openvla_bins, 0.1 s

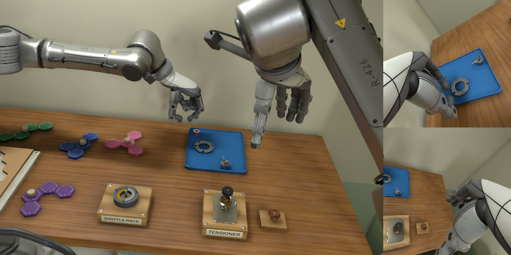R 139 -4 644, -7 84 54, 64 -38 67, 104, tips 9 -10 133, 25 112 135, 7 113 135, -11 113 131. L -20 -22 1022, -4 85 52, -98 6 -18, 4, tips 17 -36 122, 19 -66 124, 7 -47 80, -11 -43 71. Camera 639, 7 -84 -54

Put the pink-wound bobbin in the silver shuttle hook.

128 128 128 128 128 128 255 128 128 128 128 128 128 128 128 128 128 128 128 135 124 141 130 105 115 8 128 128 128 128 128 128 128 128 128 128 128 128
